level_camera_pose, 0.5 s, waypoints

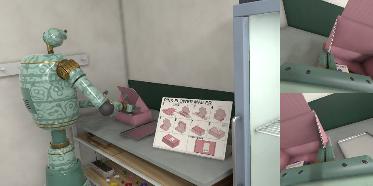R -56 512 1982, 78 26 56, 57 4 -82, 3. L -203 514 2174, 75 28 60, 63 -3 -77, 2. Base. Camera 635, -2 20 98, 100 9 0
R486628745578526556557504418003 L449628793575528560563497423002 B500500500

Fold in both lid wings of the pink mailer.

R487629746579522557558504419000 L449630794576524560563497422000
